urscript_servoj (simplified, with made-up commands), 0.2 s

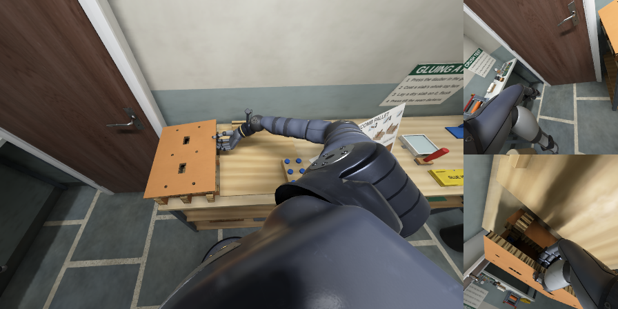R joints 23 60 -47 84 120 -38 103, 549 -279 143, 54 84 0, 0 0 -100, 10, tips 15 34 124, 22 58 125, 4 59 124, -13 58 121, -27 57 109. L joints 41 108 -66 131 54 -33 49, 380 420 257, 0 0 -100, -100 0 0, 96, tips 15 12 123, 21 -106 124, 4 -106 125, -13 -107 122, -28 -104 102. Torso joints 875. Base. Head -38 55. Camera 107 -44 725, 45 -35 -82, -61 -79 0
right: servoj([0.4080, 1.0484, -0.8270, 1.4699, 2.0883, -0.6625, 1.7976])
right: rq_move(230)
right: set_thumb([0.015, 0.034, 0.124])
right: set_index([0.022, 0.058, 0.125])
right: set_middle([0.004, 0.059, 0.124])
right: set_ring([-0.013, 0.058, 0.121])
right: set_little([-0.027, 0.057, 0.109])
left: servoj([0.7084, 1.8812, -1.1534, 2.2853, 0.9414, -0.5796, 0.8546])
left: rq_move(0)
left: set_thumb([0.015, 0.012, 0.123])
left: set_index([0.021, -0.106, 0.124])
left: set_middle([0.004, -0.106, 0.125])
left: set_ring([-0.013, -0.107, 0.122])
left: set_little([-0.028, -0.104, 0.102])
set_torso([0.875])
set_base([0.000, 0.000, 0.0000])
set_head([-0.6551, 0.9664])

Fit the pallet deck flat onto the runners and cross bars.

right: servoj([0.3975, 1.0359, -0.8176, 1.4535, 2.1019, -0.6650, 1.7707])
right: rq_move(255)
right: set_thumb([0.020, 0.066, 0.109])
right: set_index([0.020, 0.043, 0.118])
right: set_middle([0.004, 0.055, 0.122])
right: set_ring([-0.012, 0.055, 0.120])
right: set_little([-0.027, 0.058, 0.108])
set_base([0.000, 0.000, -0.0003])
